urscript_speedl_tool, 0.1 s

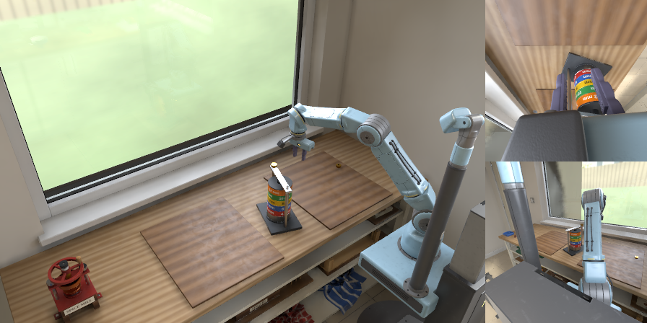R 227 1013 1549, 0 100 -1, 74 0 -67, 35. Base. Camera 1241, 0 56 83, 100 1 0

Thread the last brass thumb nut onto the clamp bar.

speedl(in_tool([0.157, 0.063, 0.080, 0.00, 0.00, -1.53]), a=5)
rq_move(132)
set_base([0.000, 0.000, 0.00])
